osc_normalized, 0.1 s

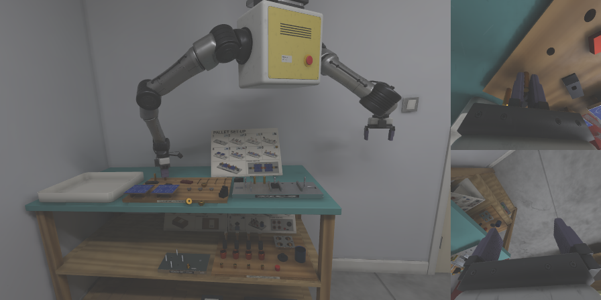R -119 -560 1038, 1 0 -100, -76 -65 -1, 94. L 463 419 868, 0 0 -100, -100 6 0, 11. Base. Camera -714 638 1228, 87 -45 -20, -47 -88 -4

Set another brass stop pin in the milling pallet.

[0.000, 0.000, 0.000, 0.000, 0.000, 0.000, -1.00, -0.006, -0.007, 0.065, 0.000, 0.000, 0.000, 1.00, 0.000, 0.000, 0.000]
